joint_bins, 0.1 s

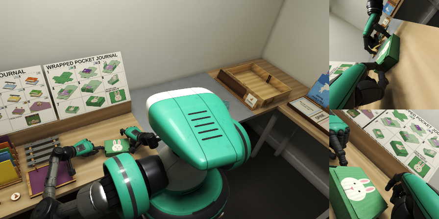R joints 72 33 -105 110 -7 -61 96, 495 15 35, 39 13 -91, 87 28 41, 42, tips 15 8 118, 15 86 118, 6 44 74, -10 40 66, -21 39 59. L joints 30 50 -38 81 118 -54 -105, 514 204 3, 35 -34 -87, -2 93 -37, 0, tips 32 -78 95, 29 -110 121, 5 -40 64, -10 -38 59, -22 -38 54. Torso joints 259. Base. Camera -315 336 1066, 61 -42 -67, -49 -87 10

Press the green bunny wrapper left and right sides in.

128 128 128 128 128 128 128 111 128 128 128 128 128 128 128 128 128 128 128 128 128 128 128 128 128 128 128 128 128 128 0 128 128 128 128 128 128 128 128 128 128 128 128 128 128 128 128 128 128 128
